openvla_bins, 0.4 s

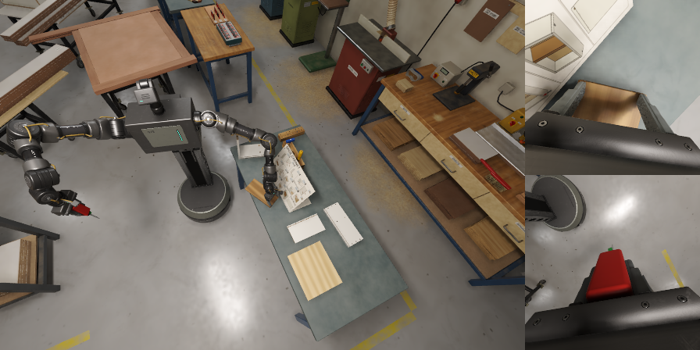R -917 173 1096, -3 47 88, 2 88 -47, 42. L 85 189 1659, 22 62 75, -60 69 -40, 87. Base. Camera 1575, 4 -48 -88

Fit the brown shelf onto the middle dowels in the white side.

128 128 128 128 128 128 75 124 117 135 128 118 111 201 128 128 128
